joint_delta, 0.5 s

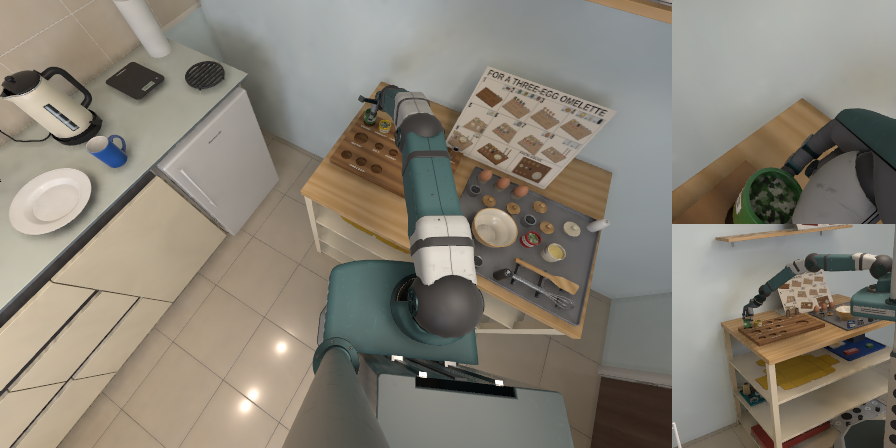R joints -6 81 43 15 24, 843 109 930, 8 25 -96, 97 -22 2, 29, tips 15 15 124, 16 75 125, 6 45 63. Torso joints 795. Base. Camera -2 179 1722, 39 4 -92, 10 -100 0

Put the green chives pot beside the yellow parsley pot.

R500512474535515485t501515498i501487498m500500500 B500500500
